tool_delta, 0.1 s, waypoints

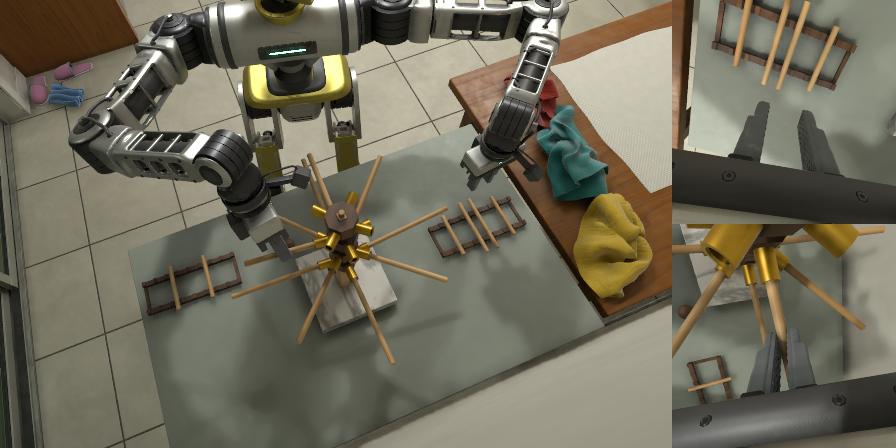R -117 690 269, 25 93 -28, 43 -37 -83, 9. L 275 833 477, 0 100 0, -88 0 -47, 30. Base. Camera 1005, -4 91 42, 100 4 0

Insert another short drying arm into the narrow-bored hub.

R503498502501501500491 L499500501499500501500 B501500500
